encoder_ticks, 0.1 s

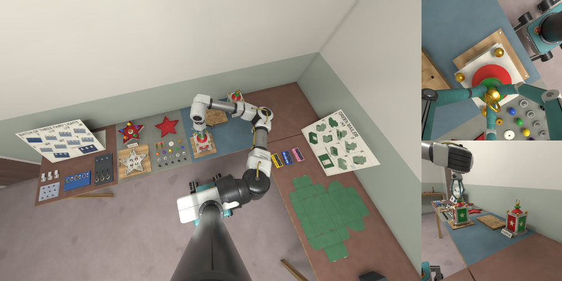R joints 75 36 -72 108 -100 102 133, 437 -67 226, 0 0 -100, -45 89 0, 18, tips 0 -15 198, 13 8 199, -14 7 199. Torso joints 422. Base. Camera 39 -22 1141, 34 -10 -93, -28 -96 0
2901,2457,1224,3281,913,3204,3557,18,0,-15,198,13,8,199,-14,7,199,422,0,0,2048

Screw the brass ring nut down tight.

2885,2453,1243,3283,903,3218,3872,3,0,-5,195,-2,2,194,0,1,195,422,0,0,2048
